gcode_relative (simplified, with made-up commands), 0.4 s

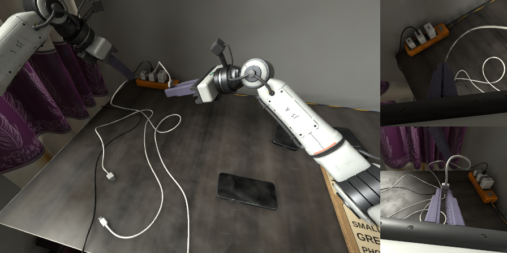R 614 105 136, 34 83 -44, 92 -39 -2, 11. L 687 262 146, 48 -33 -81, -56 -83 1, 1. Base. Head 5 44. Camera 152 7 435, 72 6 -69, 9 -100 0

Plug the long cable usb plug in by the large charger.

T1 G91 G1 X0.3 Y-0.3 Z-0.9 A-2.4 B-0.3 C-0.1 S0.4
T2 G91 G1 X2.0 Y3.1 Z-7.4 A0.4 B0.5 C0.5 S30.1
